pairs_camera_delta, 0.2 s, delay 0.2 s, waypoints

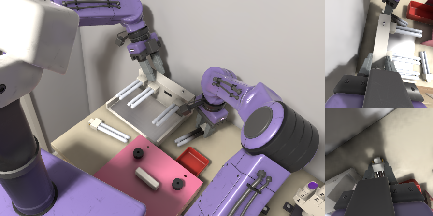R 132 66 936, -8 63 77, 54 68 -50, 31. L -22 -112 965, 36 83 42, -63 55 -55, 38. Base. Camera 749, 11 -65 -75

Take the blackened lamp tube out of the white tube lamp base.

R: position x=+0 y=+0 z=+2 rotation rx=-0.1 ry=-0.1 rz=+0.0 grip=+17 | L: position x=+0 y=+5 z=+6 rotation rx=-0.6 ry=-0.8 rz=+0.4 grip=-13 | base forward=+1 left=+0 turn_left=+0.0
